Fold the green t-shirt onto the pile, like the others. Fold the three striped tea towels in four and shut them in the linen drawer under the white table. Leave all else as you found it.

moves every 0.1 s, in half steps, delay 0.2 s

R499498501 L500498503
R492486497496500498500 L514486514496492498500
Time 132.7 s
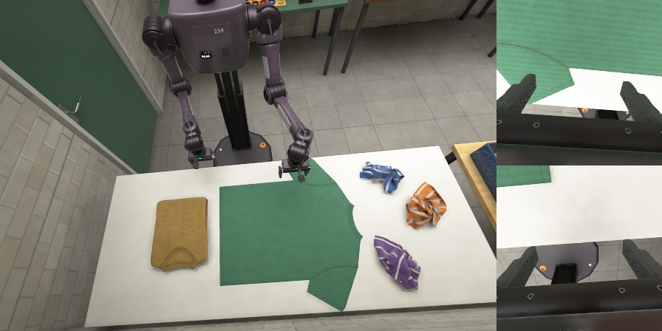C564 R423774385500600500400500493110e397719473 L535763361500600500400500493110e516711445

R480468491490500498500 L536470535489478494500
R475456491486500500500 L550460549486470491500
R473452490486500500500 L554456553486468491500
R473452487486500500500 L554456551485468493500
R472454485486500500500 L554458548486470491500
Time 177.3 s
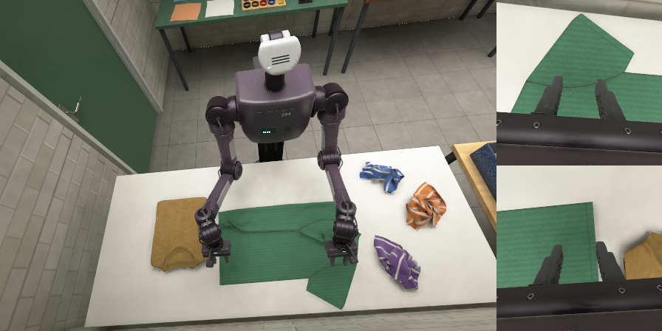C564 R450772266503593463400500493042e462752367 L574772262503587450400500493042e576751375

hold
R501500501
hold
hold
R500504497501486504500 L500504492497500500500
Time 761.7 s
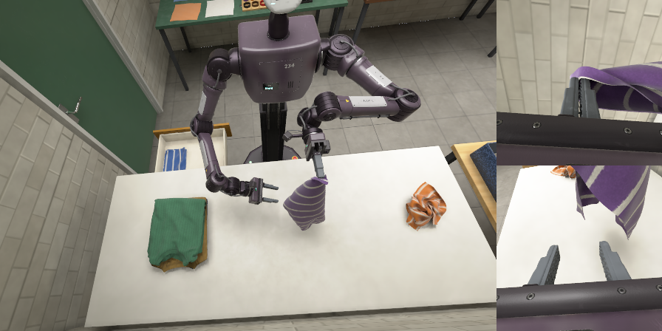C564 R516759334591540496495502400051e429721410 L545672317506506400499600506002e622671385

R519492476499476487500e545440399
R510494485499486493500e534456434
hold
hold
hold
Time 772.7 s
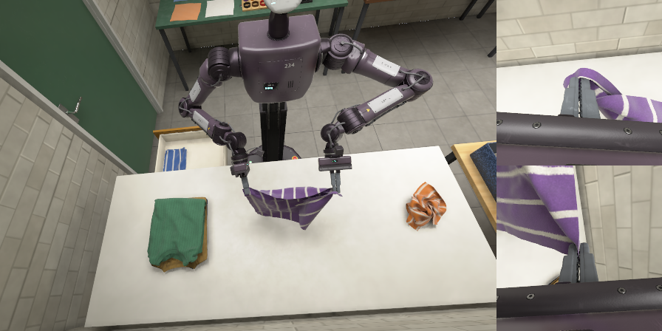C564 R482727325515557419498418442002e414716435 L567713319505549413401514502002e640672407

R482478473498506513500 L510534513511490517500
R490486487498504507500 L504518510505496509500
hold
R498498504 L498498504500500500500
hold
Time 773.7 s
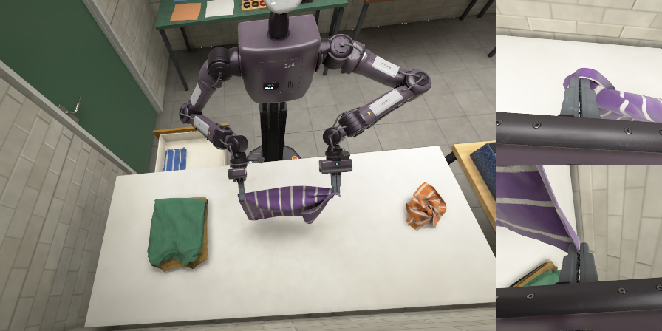C564 R478722318504557418503418443002e416717425 L569721321504557418400500495002e640674409

hold
hold
hold
hold
hold
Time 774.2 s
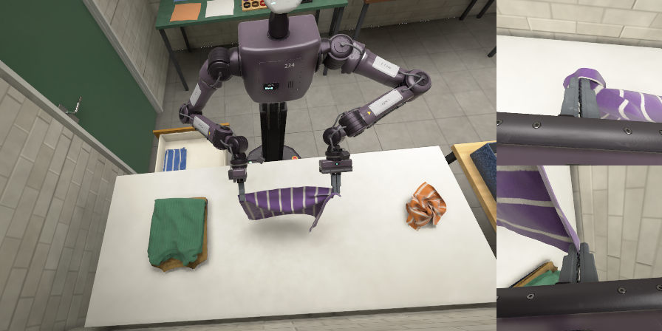C564 R478723318504557418503418443002e416716425 L569721321504557418400500495002e640674409

hold
hold
hold
hold
hold
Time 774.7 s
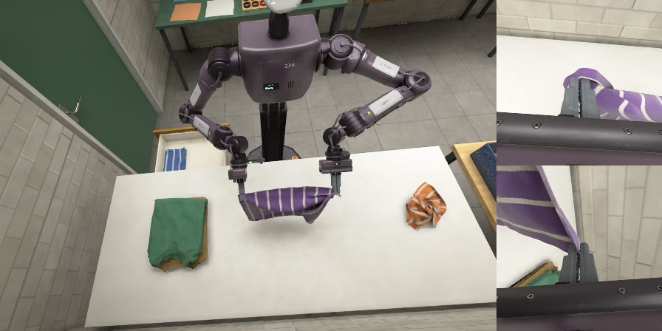C564 R478723318504557418503418443002e416716425 L569721321504557418400500495002e640674409

hold
hold
hold
hold
hold
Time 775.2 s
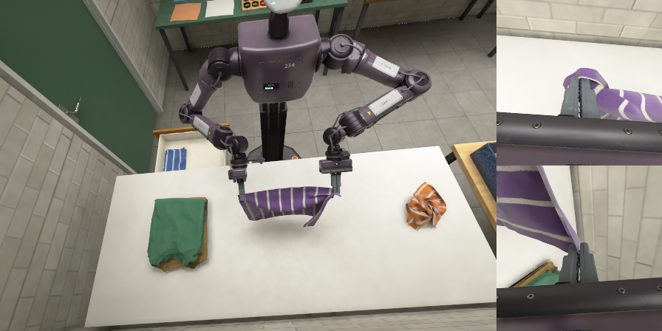C564 R478723318504557418503418443002e416716425 L569721321504557418400500495002e640674409

hold
hold
hold
hold
hold
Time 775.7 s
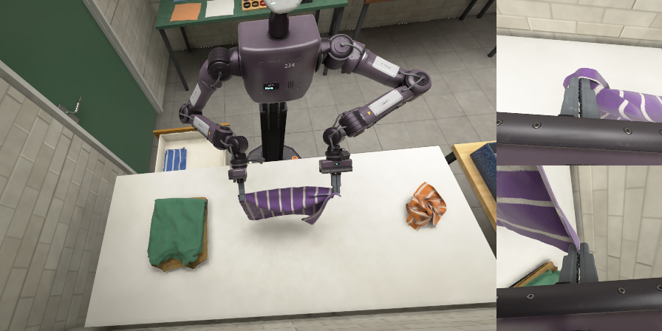C564 R478723318504557418503418443002e416716425 L569721321504557418400500495002e640674409

hold
hold
hold
hold
hold
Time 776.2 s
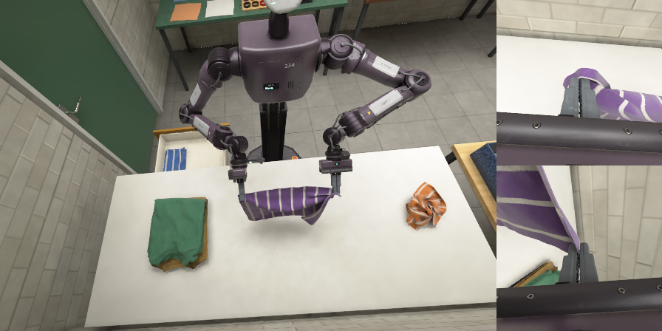C564 R478723318504557418503418443002e416716425 L569721321504557418400500495002e640674409

hold
hold
hold
hold
hold
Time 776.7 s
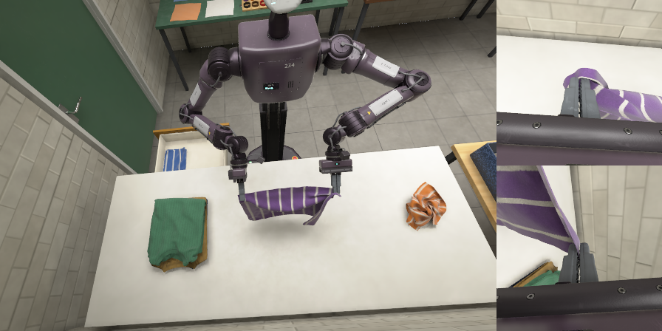C564 R478723318504557418503418443002e416716425 L569721321504557418400500495002e640674409

hold
hold
hold
hold
hold
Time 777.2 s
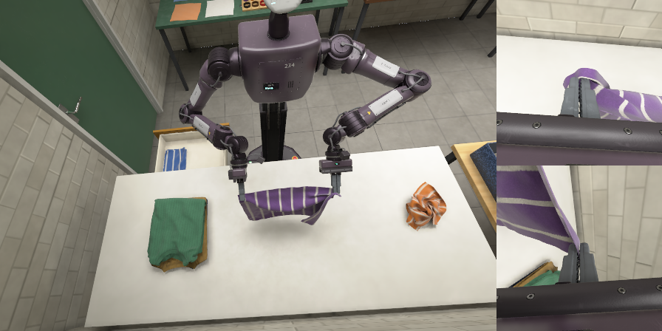C564 R478723318504557418503418443002e416716425 L569721321504557418400500495002e640674409

hold
hold
hold
hold
R494498503 L506498503
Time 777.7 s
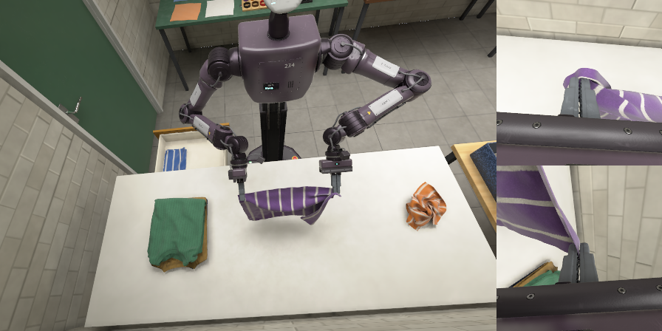C564 R478723318504557418503418443002e416716425 L569721321504557418400500495002e640674409

R491496503 L510498504
R490496504 L511500506
R490498504503500500500 L510500504
L507498502499498501500
R496498501500500500500 L504498502
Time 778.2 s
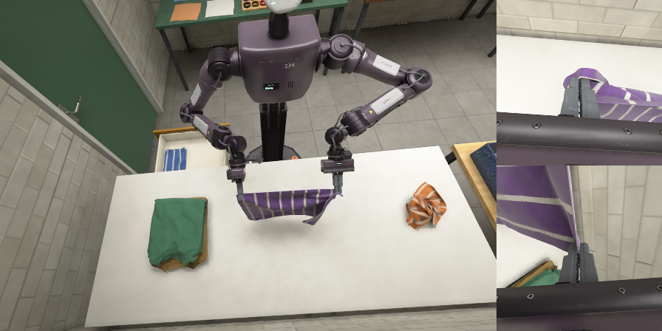C564 R477723318504557418503418443002e416717427 L571721322504558418400500495002e642673411

hold
hold
hold
hold
hold
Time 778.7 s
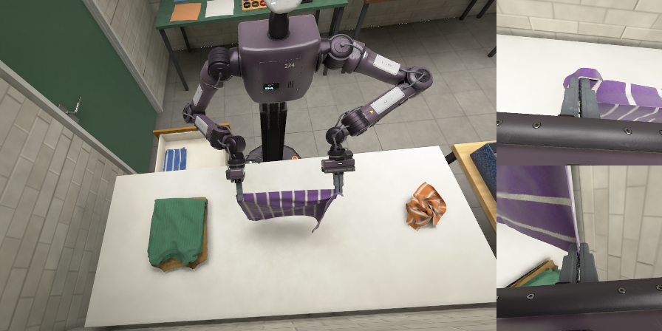C564 R476722318505558418503418442002e419719428 L572721322504557418400499495002e642673412

hold
hold
hold
hold
hold
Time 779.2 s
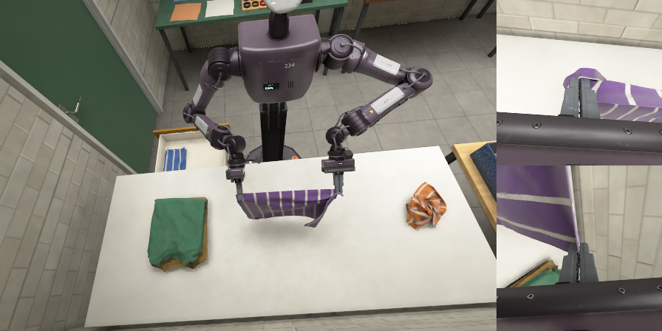C564 R476722318505558418503418442002e419719428 L572721322504557418400499495002e642673412

hold
hold
hold
hold
hold
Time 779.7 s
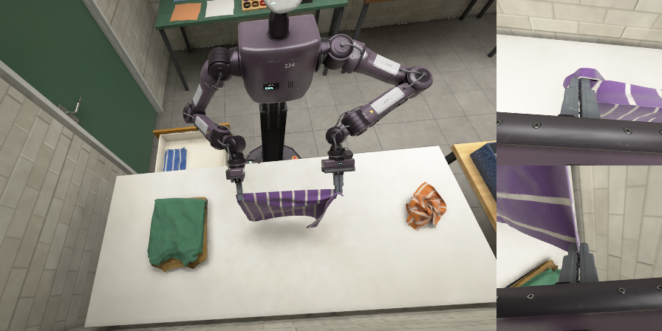C564 R476722318505558418503418442002e419719428 L572721322504557418400499495002e642673412

hold
hold
hold
hold
hold
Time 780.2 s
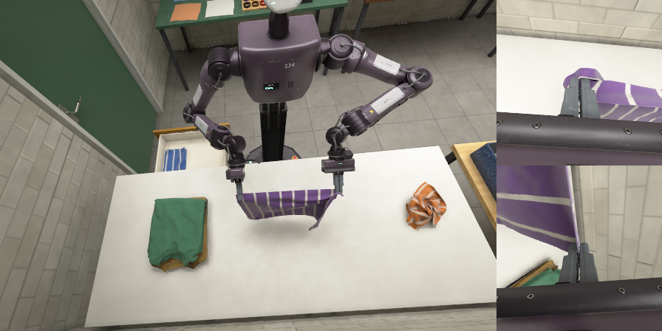C564 R476722318505558418503418442002e419719428 L572721322504557418400499495002e642673412

hold
hold
R497502517 L500508523504500499500
R496504534 L498518544507500499500
R498504541 L497520552507500499500
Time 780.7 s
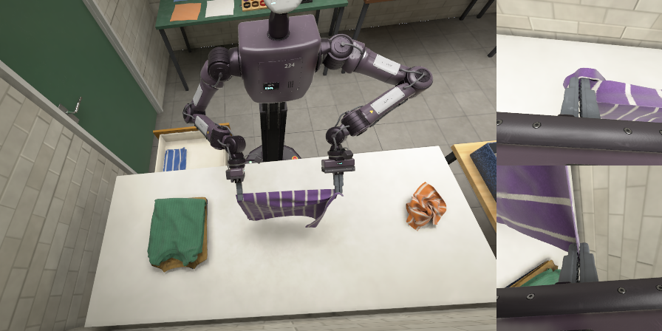C564 R476722318505558418503418442002e419719428 L572722322504558418400499495002e642673412

R496506542501500501500 L497522552507500499500
R496506540 L498522549507498499500
R496508534501502501500 L498524544507498499500
R498516518504502502500 L498532524508500500500
R497526503508500500500 L500538506508500500500
